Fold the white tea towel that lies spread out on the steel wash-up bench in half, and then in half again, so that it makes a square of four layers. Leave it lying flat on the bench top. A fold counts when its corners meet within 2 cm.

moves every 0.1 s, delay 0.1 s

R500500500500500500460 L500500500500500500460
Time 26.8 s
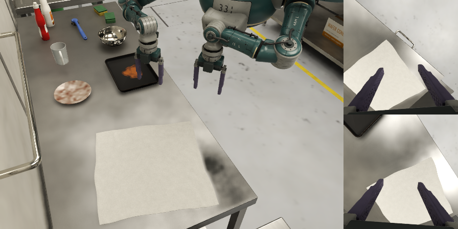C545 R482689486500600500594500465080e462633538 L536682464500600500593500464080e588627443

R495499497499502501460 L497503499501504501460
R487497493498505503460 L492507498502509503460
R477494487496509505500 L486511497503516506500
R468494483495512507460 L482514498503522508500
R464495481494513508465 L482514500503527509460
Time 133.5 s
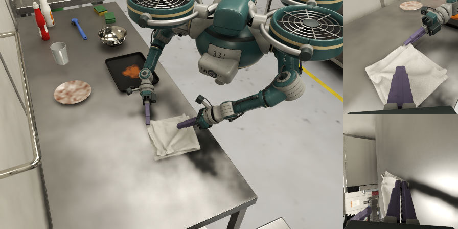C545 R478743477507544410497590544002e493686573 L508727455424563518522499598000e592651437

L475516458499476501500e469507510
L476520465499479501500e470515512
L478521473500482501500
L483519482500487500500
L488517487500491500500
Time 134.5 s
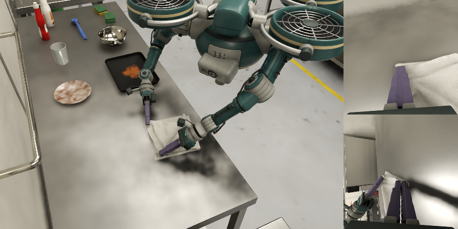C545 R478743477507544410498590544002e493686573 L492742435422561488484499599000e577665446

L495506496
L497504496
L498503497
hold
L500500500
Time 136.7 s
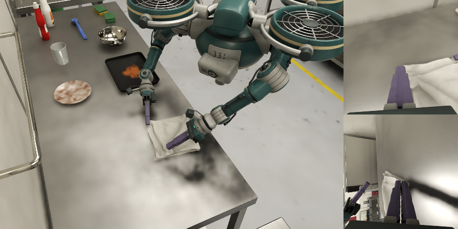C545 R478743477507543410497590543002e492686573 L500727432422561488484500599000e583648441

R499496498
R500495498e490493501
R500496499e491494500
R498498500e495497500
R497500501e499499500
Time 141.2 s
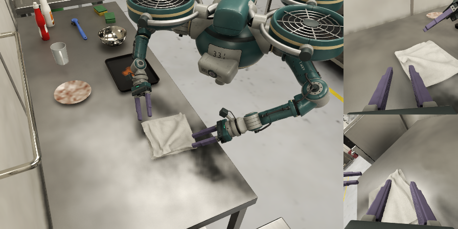C545 R478725466516547413417555514034e470669566 L525724440415552506507500600028e621662438

R509502486500492508500 L502505509
R510502486499492508500 L502504508501502499500
R509502486499493508500 L503505509501502498500
R505503487500493509500 L502505507
R502504487500493508500 L499505505499501499500
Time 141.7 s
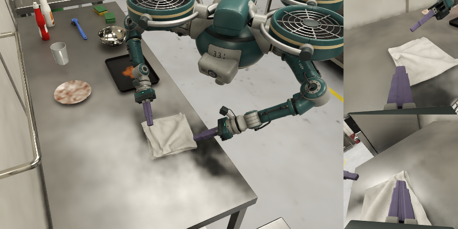C545 R483726459521550416409541502000e460663552 L526727445416554509510499600000e620660438

R504505487500493507500 L499506505500501498500
R506505486499493507500 L499506505500502498500e489495497
R505504485499492507500 L498505504e491498498
R505504485499492507500 L498505504500502499500e493500499
R505505484499491508500 L497507505500502498500e492501499
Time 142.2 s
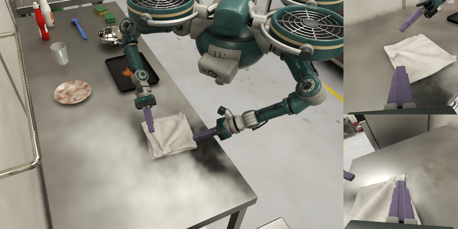C545 R485729452525552418405528489000e458665543 L525730447418556510512500599000e616659437

R505508480499489511500 L494509507499503497500e486499498
R505511476499486513500 L491511509499503497500e481500498
R503512475498485514500 L490511508499503497500e480501499
R503514481498485513500 L491511507500503497500
R502515487499488511500 L494512506500502497500
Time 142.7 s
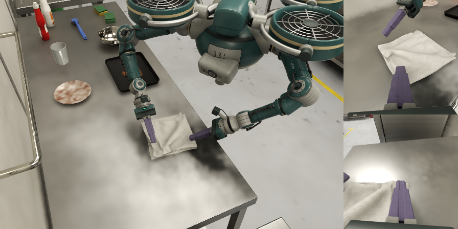C545 R487733440531555423406508468000e458668529 L522735451421560514517500599000e608660436

R501516490499493507500 L496514505
R500517492 L498515503500501499500
R501516495 L499513502
R500512497 L501510500
R500509498 L501508500
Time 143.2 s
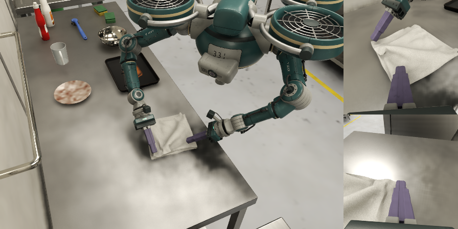C545 R487741436533557425409500459000e461675525 L520741453423562515519499598000e606666438

R499507499 L502506500
R500505499 L501505500
R500504500 L500503500
hold
hold
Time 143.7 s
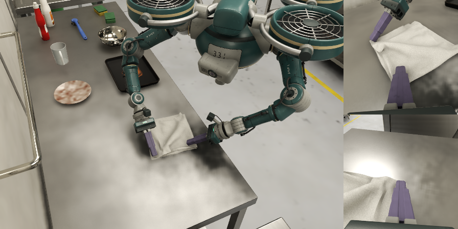C545 R487744435533557425409500459000e462677525 L521744453423562515519500598000e607668439

L500500500
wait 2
L500501500
L500502500
L501502501
L503501501
L505501502
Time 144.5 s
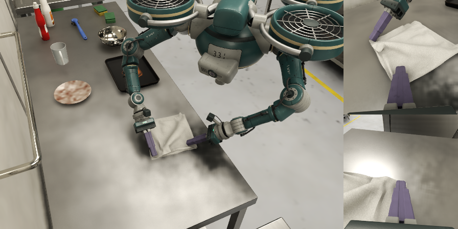C545 R487744435533557425409500460000e462677525 L521744453423561515519500598000e607669439

L508501502
L510501502
L511501503
L510501503
L509501503
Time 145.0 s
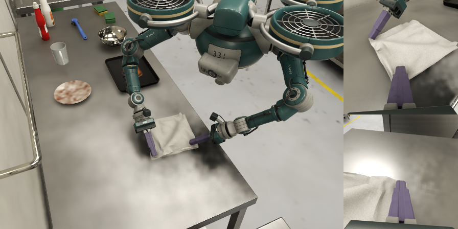C545 R487744435533557425409500459000e462677525 L525744454423561515519500598000e610668438

L508501502
L506501501
L504501501
hold
hold
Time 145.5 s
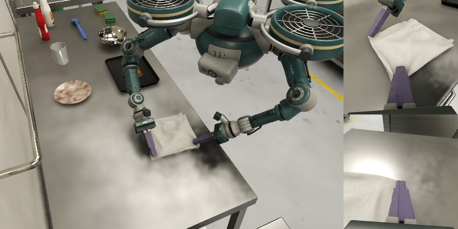C545 R487744435533557425409500459000e462677525 L527744454423561515519500598000e612668438

hold
L501499501
L501497501
R500501501 L500494500
R500499501 L500490499
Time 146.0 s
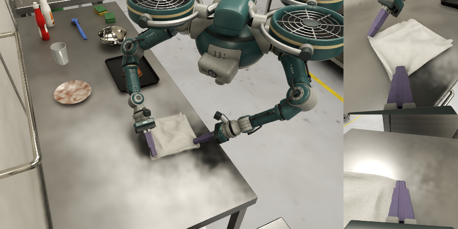C545 R487744435533557425409500460000e462677525 L527744454423562515519500598000e612666438

R500495501 L500485500
R499489501 L500481500500500500520
R494481505502505496500 L502481498500500501500
R488474511503510490520 L505482496500501502540
R482470521504514486500 L507482495501502503500
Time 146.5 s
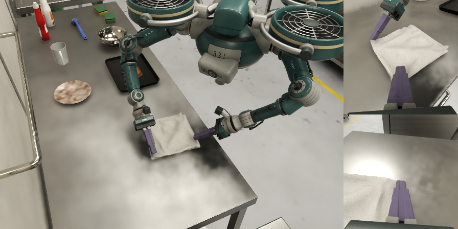C545 R486738437532557424407504464000e458670528 L528735454422561515519500598000e613658436

R479472527504515485540 L507482493501502504540
R483480524502513488500 L506487494500502503540
R489490518501509491500 L504492496500501502539
R492496513501506493500 L502495497
R492496513501506494500 L502496497
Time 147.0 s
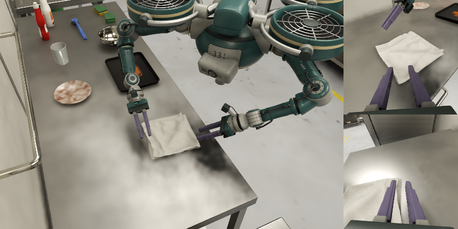C545 R478728448527554420404525485030e457663542 L531729451420557518522500598044e625662439

R492496513500506494500 L502496498
R492497513500506494520 L502496498500501501523
R492497512500506494500 L501497498
R493497513501505494500 L501498498
R493498513501505495500 L501497498500500501500
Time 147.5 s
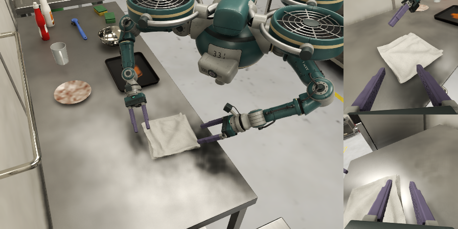C545 R474726455524552418407535495042e459662550 L532727450420557519523500597080e628664441

R493498513500505496500 L501497498
R493498513500505495500 L501498498
R493498513500505495500 L501498498
R492498514500505495520 L502497497500501501500
R489498525501510490500e515503527 L503495495501501502500
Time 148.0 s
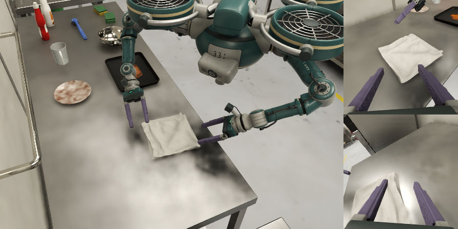C545 R470725462522551417410543503064e462662557 L532725449419556519523500597080e629665442

R483497537501515484500e526507540 L504493493501501502500
R480497544501519480500e537513545 L505491490501501502500
R482498542501519479500e542517540 L505490488501502503500
R487500536501518479500e538515530 L504491487500502503500
R490501529500516481500e531513520 L504493488500502502500
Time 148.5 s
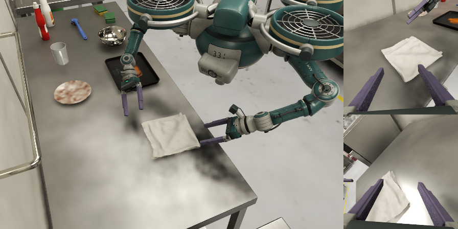C545 R462724481513547412431568526080e480668576 L535721444418552522526499597080e633668444

R493500519500512486500e523510512 L503495491500501502500
R496500513500509489500e517507508 L502496493
R498500506500505494500 L501498496500500501500
R499500502
hold
